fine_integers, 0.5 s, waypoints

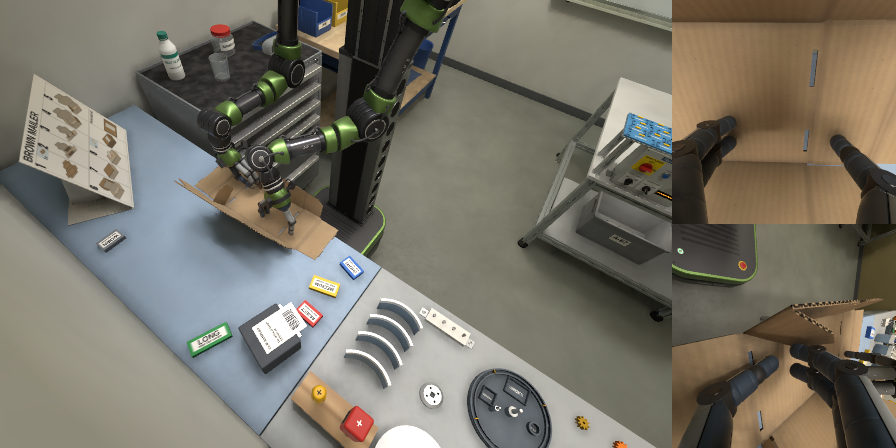R 449 -112 881, -7 67 -74, -8 74 67, 11, tips 0 -14 145, 12 15 147, -12 13 147. L 506 64 869, 10 -2 -99, 2 100 -2, 99, tips 0 59 146, 12 -58 147, -12 -58 147. Base. Camera 895 521 1711, -49 -29 -82, -59 80 7
44851,-11215,88079,1567,-28900,-11121,1081,0,-1421,14547,1151,1458,14698,-1152,1282,14657,50598,6438,86948,330,30396,-291,9943,0,5852,14566,1151,-5778,14690,-1152,-5824,14651,0,0,0

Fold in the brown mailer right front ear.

44694,-11054,88020,1934,-28782,-11082,1112,0,-1366,14567,1152,1421,14733,-1151,1317,14670,50390,6470,85857,417,30428,-364,8480,0,5258,14656,1152,-5171,14800,-1151,-5864,14624,2,-15,-6
